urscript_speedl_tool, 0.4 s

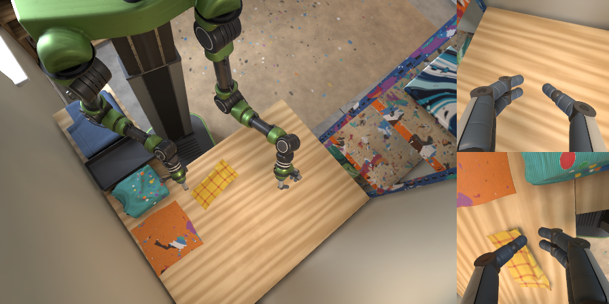R -121 1328 253, 13 98 -17, -48 21 85, 18, tips 0 -18 145, 12 17 146, -12 17 147. L 366 1215 241, 46 85 -27, -64 11 -76, 30, tips 0 24 146, 12 -23 147, -12 -23 146. Base. Camera 1399, 7 95 30, 100 -7 0

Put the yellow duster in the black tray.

speedl(in_tool([0.000, 0.000, 0.000, 0.00, 0.00, 0.00]), a=5) # right
rq_move(218) # right
set_thumb([0.000, 0.000, 0.000]) # right
set_index([0.000, 0.000, 0.000]) # right
set_middle([0.000, 0.000, 0.000]) # right
speedl(in_tool([-0.036, 0.041, -0.016, 0.02, -0.50, -0.71]), a=5) # left
rq_move(195) # left
set_thumb([0.000, 0.000, 0.000]) # left
set_index([0.000, 0.000, 0.000]) # left
set_middle([0.000, 0.000, 0.000]) # left
set_base([0.000, 0.000, 0.000])
